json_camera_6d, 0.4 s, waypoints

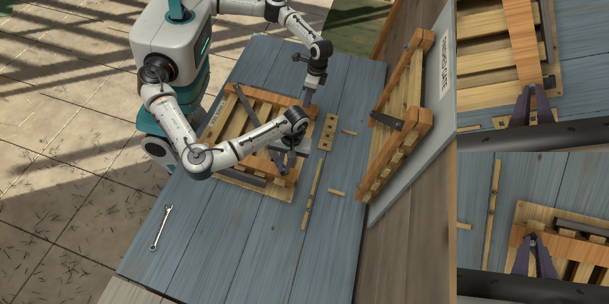R 193 58 1117, 0 59 81, -96 -23 17, 12. L 318 -199 1302, 0 58 81, 39 -75 54, 12. Base. Camera 1023, 0 -58 -81
{"right": {"position": [0.193, 0.058, 1.117], "rotation": [-0.287, 0.775, -0.564, -0.958, -0.230, 0.172], "gripper": 0.012}, "left": {"position": [0.318, -0.199, 1.302], "rotation": [-0.921, -0.318, 0.223, 0.388, -0.748, 0.538], "gripper": 0.012}, "base": [0.000, 0.000, 0.000]}

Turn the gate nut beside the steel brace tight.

{"right": {"position": [0.193, 0.057, 1.117], "rotation": [-0.410, 0.739, -0.535, -0.912, -0.331, 0.242], "gripper": 0.000}, "left": {"position": [0.318, -0.199, 1.302], "rotation": [-0.863, -0.411, 0.295, 0.505, -0.696, 0.510], "gripper": 0.000}, "base": [0.000, 0.000, 0.000]}
